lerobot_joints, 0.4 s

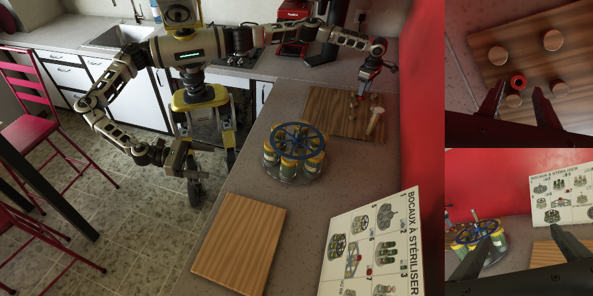R joints 79 35 -91 79 -5 29 -96, 573 9 1110, 27 96 -11, 96 -27 0, 95. L joints 110 102 -120 47 94 -80 -21, 165 759 948, 0 0 -100, 55 -84 0, 43. Torso joints 475. Base. Camera 1111 43 1725, -69 2 -73, 14 99 -10
{"right_j1.pos": 78.8, "right_j2.pos": 34.9, "right_j3.pos": -90.6, "right_j4.pos": 79.0, "right_j5.pos": -5.5, "right_j6.pos": 29.3, "right_j7.pos": -96.0, "right_grip.pos": 86, "left_j1.pos": 110.1, "left_j2.pos": 101.5, "left_j3.pos": -119.7, "left_j4.pos": 46.9, "left_j5.pos": 93.9, "left_j6.pos": -79.9, "left_j7.pos": -20.5, "left_grip.pos": 39, "t1.pos": 475.0, "forward.pos": 0.0, "left.pos": 0.0, "turn_left.pos": 0.0}

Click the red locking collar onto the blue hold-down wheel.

{"right_j1.pos": 78.8, "right_j2.pos": 34.9, "right_j3.pos": -90.6, "right_j4.pos": 79.0, "right_j5.pos": -5.5, "right_j6.pos": 29.3, "right_j7.pos": -96.0, "right_grip.pos": 86, "left_j1.pos": 110.9, "left_j2.pos": 98.1, "left_j3.pos": -133.7, "left_j4.pos": 43.1, "left_j5.pos": 105.2, "left_j6.pos": -72.3, "left_j7.pos": -22.9, "left_grip.pos": 39, "t1.pos": 475.0, "forward.pos": 0.0, "left.pos": 0.0, "turn_left.pos": 0.0}
